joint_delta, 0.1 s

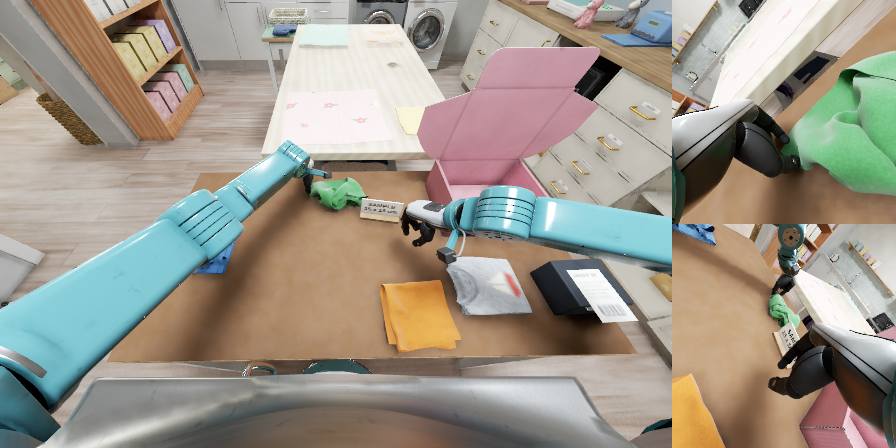R joints 70 61 -85 130 41 -58 50, 424 -181 912, 1 0 -100, 88 48 0, 8, tips 15 30 125, 15 63 125, 6 44 74. L joints 67 -3 -53 29 23 -48 36, 687 90 818, 0 0 -100, -100 -1 0, 13, tips 15 -27 124, 15 -66 126, 7 -43 74. Torso joints 319. Base. Head 0 54. Camera 137 0 1365, 58 0 -81, 0 -100 0

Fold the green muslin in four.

R500500500500500500500501t500500500i500500500m500500500 L501494500485500510498501t500500500i500500500m500500501 B500500500
